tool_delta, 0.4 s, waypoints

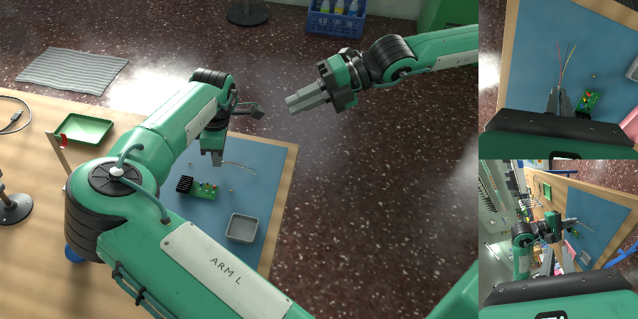R 110 537 613, -89 42 -17, 41 91 8, 16. L -54 692 601, 1 100 -1, -11 0 -99, 5. Camera 722, 0 76 66, 100 0 0

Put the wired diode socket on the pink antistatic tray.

R495497507500500500500 L519514427481503469495
